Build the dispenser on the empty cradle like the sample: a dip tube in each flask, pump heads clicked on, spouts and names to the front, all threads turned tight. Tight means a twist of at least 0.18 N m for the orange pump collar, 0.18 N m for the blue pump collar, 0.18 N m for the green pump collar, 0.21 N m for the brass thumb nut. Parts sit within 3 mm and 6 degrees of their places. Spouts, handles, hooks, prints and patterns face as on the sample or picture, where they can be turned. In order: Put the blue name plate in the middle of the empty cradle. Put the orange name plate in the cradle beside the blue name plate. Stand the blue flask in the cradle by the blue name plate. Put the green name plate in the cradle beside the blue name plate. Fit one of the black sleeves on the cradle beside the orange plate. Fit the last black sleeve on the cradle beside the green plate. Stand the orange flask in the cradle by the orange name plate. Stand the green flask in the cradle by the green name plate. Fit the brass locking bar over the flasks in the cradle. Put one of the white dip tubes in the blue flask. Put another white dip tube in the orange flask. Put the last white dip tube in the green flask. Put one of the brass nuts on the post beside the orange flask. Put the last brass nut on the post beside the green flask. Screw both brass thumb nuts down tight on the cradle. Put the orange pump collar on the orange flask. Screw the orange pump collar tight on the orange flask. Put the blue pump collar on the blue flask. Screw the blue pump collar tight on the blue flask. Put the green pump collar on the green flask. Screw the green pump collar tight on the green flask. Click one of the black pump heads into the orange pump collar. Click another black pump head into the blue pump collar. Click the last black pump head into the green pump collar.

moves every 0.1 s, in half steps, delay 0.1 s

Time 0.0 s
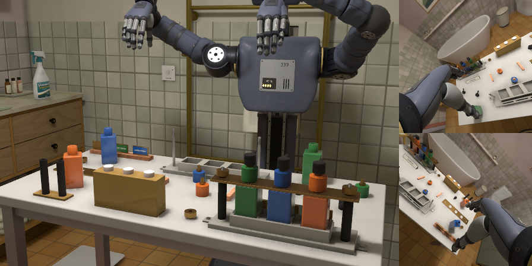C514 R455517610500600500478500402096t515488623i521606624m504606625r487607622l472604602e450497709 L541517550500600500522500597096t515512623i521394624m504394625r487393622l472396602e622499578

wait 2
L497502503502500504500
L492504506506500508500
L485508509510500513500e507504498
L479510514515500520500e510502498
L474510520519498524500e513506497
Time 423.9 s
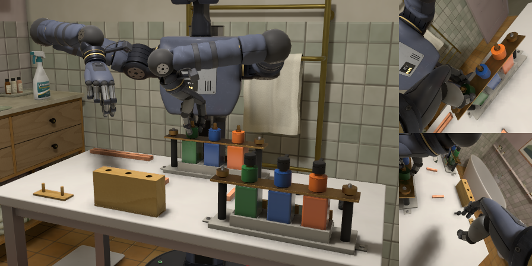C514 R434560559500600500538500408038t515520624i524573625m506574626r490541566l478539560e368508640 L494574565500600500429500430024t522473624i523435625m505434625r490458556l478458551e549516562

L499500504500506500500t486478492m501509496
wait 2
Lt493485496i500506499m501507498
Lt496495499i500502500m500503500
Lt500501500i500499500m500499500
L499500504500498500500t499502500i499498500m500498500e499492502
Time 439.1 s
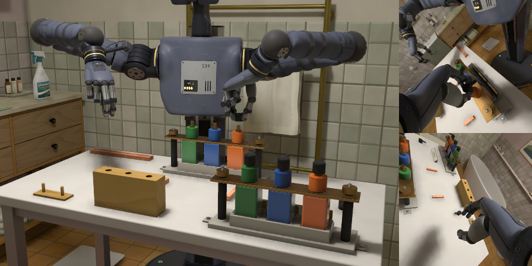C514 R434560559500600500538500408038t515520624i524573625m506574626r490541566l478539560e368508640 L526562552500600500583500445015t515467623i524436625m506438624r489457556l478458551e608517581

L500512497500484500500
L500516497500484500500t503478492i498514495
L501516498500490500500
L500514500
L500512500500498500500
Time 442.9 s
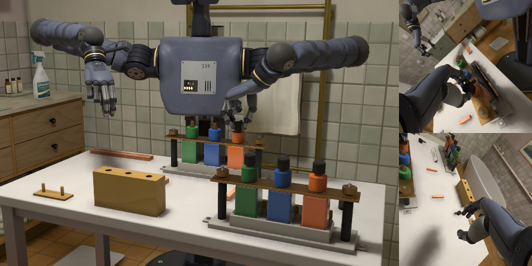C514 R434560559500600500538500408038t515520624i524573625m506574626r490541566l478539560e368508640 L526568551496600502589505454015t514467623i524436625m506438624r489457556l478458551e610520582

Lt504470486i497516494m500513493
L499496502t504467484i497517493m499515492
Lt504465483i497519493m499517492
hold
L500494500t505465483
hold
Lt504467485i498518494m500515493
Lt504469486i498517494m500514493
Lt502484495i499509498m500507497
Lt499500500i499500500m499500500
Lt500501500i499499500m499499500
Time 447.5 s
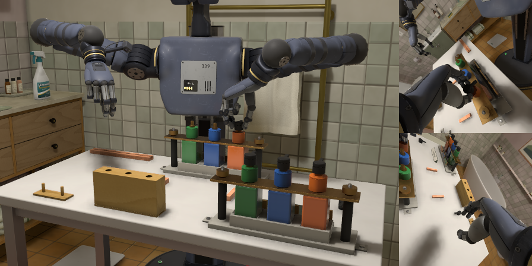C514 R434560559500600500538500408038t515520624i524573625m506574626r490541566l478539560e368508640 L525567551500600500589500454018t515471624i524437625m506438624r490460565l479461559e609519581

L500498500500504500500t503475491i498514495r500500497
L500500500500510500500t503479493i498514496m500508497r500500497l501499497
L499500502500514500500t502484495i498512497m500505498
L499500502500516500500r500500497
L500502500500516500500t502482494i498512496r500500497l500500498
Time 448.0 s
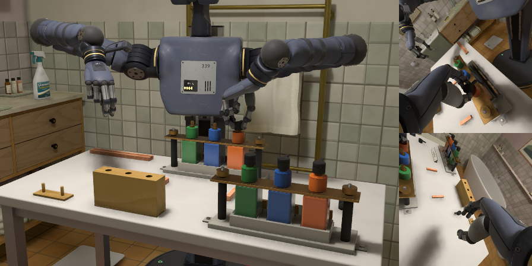C514 R434560559500600500538500408038t515520624i524573625m506574626r490541566l478539560e368508640 L525568551500600500585500448015t515469624i524437626m506440624r490460561l479460555e608519580

L500502500500516500500t502479492i498514495m500507497l500500498
L502500501500512500500t501476491i497516494m500508497r500499497l500500498
L502500501500506500500t501475490l500499498
hold
Lr499499499
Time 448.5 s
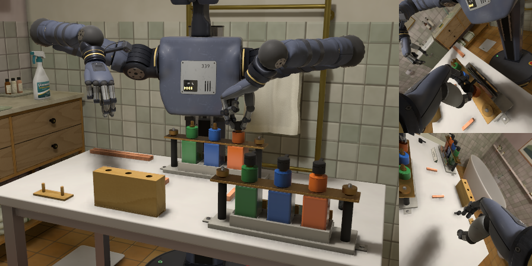C514 R434560559500600500538500408038t515520624i524573625m506574626r490541566l478539560e368508640 L525568551500600501580501439015t516469623i523437626m506441624r491459557l479459552e606520579

hold
Lt500488496i499508497m500504498r500499500
Lt500501500i500501500m500501500r501500500
Lt500502500i500499500m500499500
Lt500502500i500497500m500497500r500501500
Lt500503500i500496500m500496500
Lt500508500i500491499m500489500r500501502l500501502
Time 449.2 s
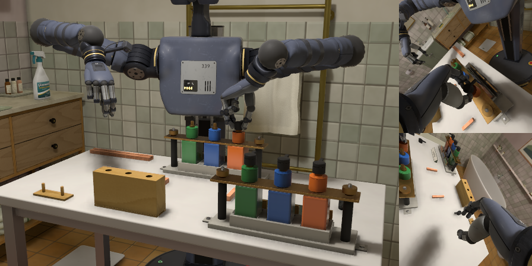C514 R434560559500600500538500408038t515520624i524573625m506574626r490541566l478539560e368508640 L525568551500600500580500439020t516472624i524435626m506439624r491459557l479459551e606520579

L500500500i500492500m500488501r500502503l501502503
Lt499506501r500500506l500501505
Li500498500m500496501r499500504
Ll500500502
Lr500500502l500500502
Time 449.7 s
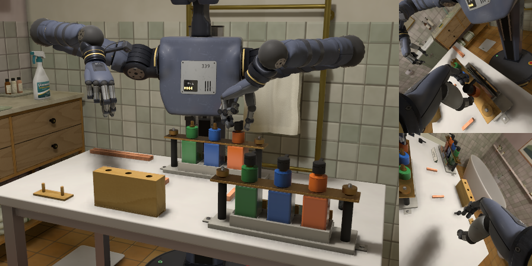C514 R434560559500600500538500408038t515520624i524573625m506574626r490541566l478539560e368508640 L525568551500600500580500439039t515480625i524426625m506427625r490460563l479461557e606520579

Lr500500502
Lr500500502l500500502
Lr500500502l500500502
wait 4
Lr500500501
L500490500
L500476500
L501462498500498500500
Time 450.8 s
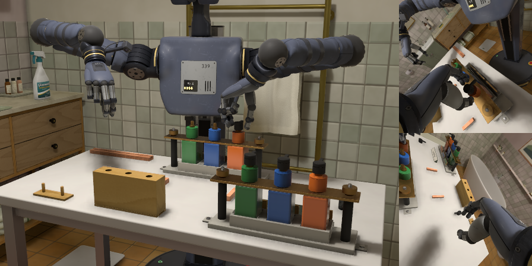C514 R434560559500600500538500408038t515520624i524573625m506574626r490541566l478539560e368508640 L525566551500600500580500439039t515480625i524426625m506427625r490460566l478461559e606520579

L507452495500492500500
L516454487500478500500e515478517
L529466474500458500500e528482528
L539486465500442500500e539494537
L544502461500434500500e546506542
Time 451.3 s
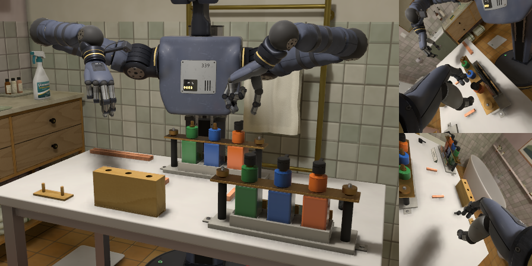C514 R434560559500600500538500408038t515520624i524573625m506574626r490541566l478539560e368508640 L529556547500600500591500459039t515480625i524426625m506427625r490460566l478461559e609515582

L548514460500432500500e544510544
L547520458498430499500e540508543
L547524458498430499500e536508542
L547528458500430500500e531508538
L547532458500430500500e525506533
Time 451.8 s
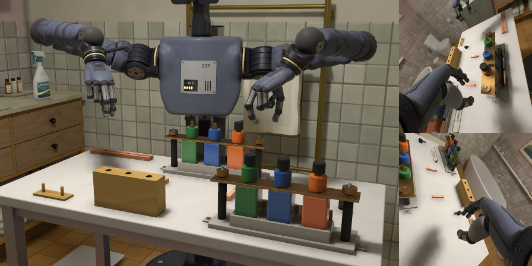C514 R434560559500600500538500408038t515520624i524573625m506574626r490541566l478539560e368508640 L542561535500600500597500524039t515480625i524426625m506427625r490460566l478461559e620517594

L547534458498430499500
L547536458498430499500
L546538460500430500500
L546540460500430500500
L547540458500430500500
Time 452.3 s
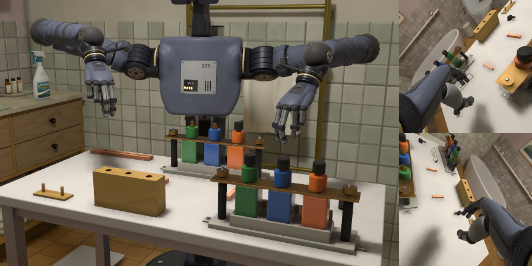C514 R434560559500600500538500408038t515520624i524573625m506574626r490541566l478539560e368508640 L555571524500600501562500578039t515480625i524426625m506427625r490460566l478461559e625519600

L547542458498428499500e492496488
L547544458500428497500e487490481
L547542458501428498500
L547544455500428500500
L547546455498428499500
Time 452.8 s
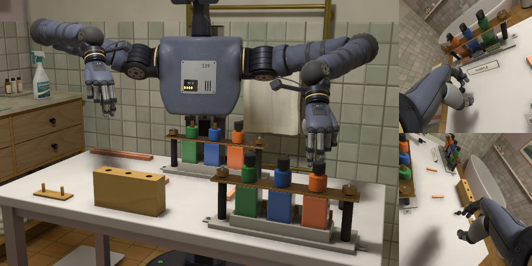C514 R434560559500600500538500408038t515520624i524573625m506574626r490541566l478539560e368508640 L568582512500600501500499600039t515480625i524426625m506427625r490460566l478461559e623519597

L547548458500430497500
L547546458500430497500
L546546460498432499500
L538540466500442500500
L526528477500458500500
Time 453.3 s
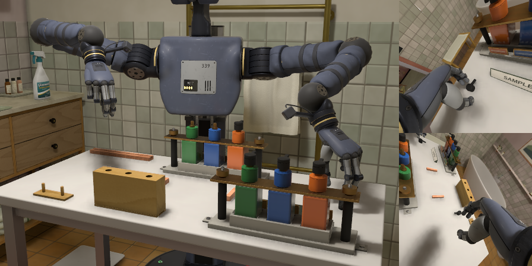C514 R434560559500600500538500408038t515520624i524573625m506574626r490541566l478539560e368508640 L581595501500600500440500580039t515480625i524426625m506427625r490460566l478461559e613522585

L513514487500476500500
L504506495
hold
hold
L502504501498498499500
L504510501498496499500
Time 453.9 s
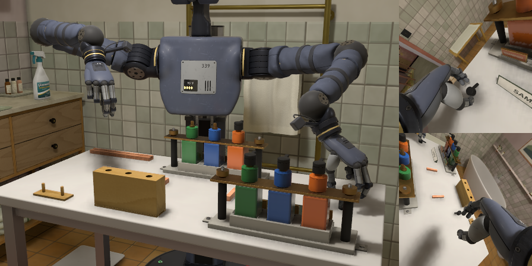C514 R434560559500600500538500408038t515520624i524573625m506574626r490541566l478539560e368508640 L583598498500600500428500570039t515480625i524426625m506427625r490460566l478461559e609524580

L504516501500494500500
L504520501500494500500
L502520501
L500516500
L500508500
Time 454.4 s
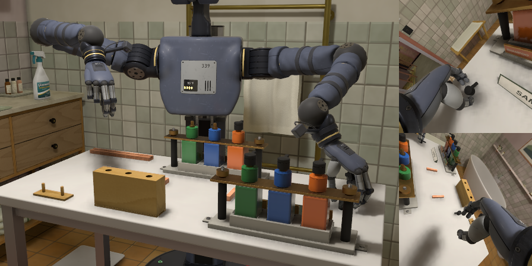C514 R434560559500600500538500408038t515520624i524573625m506574626r490541566l478539560e368508640 L584602499500600500425500567039t515480625i524426625m506427625r490460566l478461559e608526579

hold
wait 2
Lt500495500i500504500m500504500
Lt500487500i500512500m500512500
Lm500512500
Lt500498500i500503500m500502500
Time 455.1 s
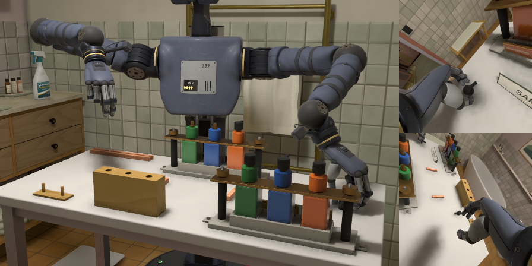C514 R434560559500600500538500408038t515520624i524573625m506574626r490541566l478539560e368508640 L584603499500600500426500567030t515475625i524430625m506431625r490460566l478461559e608526579

Lt501488497i499504499m500504498r500499499l501500499
Lt503474490i498511496m500510495r500500497l501500497
Lt505462482i497519493m499518492
Lt504466483m499517492r500500497
L500498500t504467484i497521492m499518492r500500497l501500498
